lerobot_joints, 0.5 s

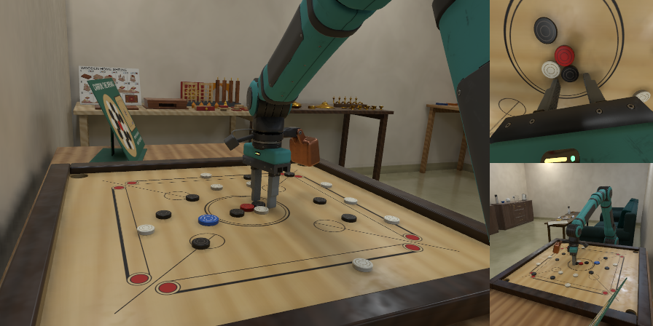R joints 8 23 94 0 63 66, 841 -105 17, 0 0 -100, 96 29 -1, 45. Base. Camera 107 215 289, 91 -34 -23, -33 -94 5
{"j1.pos": 7.6, "j2.pos": 23.0, "j3.pos": 93.6, "j4.pos": -0.3, "j5.pos": 63.4, "j6.pos": 65.6, "grip.pos": 41, "forward.pos": 0.0, "left.pos": 0.0, "turn_left.pos": 0.0}

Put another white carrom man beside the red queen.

{"j1.pos": 8.4, "j2.pos": 30.7, "j3.pos": 78.9, "j4.pos": -0.1, "j5.pos": 70.1, "j6.pos": 48.3, "grip.pos": 41, "forward.pos": -0.2, "left.pos": 0.0, "turn_left.pos": 0.0}
